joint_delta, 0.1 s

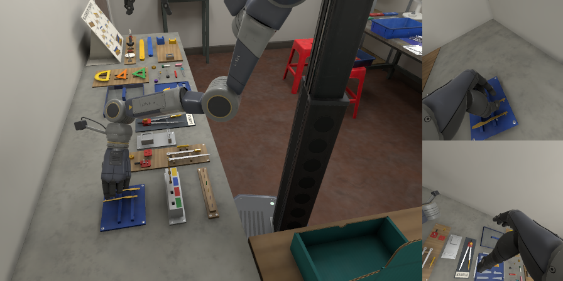R joints -77 65 53 116 -64 -98 -19, 427 -43 469, 0 0 -100, 100 0 0, 96, tips 15 -12 123, 21 106 124, 4 106 125, -13 107 122, -28 104 102. L joints -2 27 -8 45 -37 -78 129, 521 298 55, 24 7 -97, 26 -96 -1, 4, tips 15 -33 124, 15 -61 126, 6 -44 74, -10 -41 66, -22 -39 60. Torso joints 766. Base. Camera 187 850 700, 5 -78 -62, -100 -7 0

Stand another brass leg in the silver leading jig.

R499500500501500499500500 L497516503460502513522499t500500500i500500500m500500500r500500500l500500500 B500500500
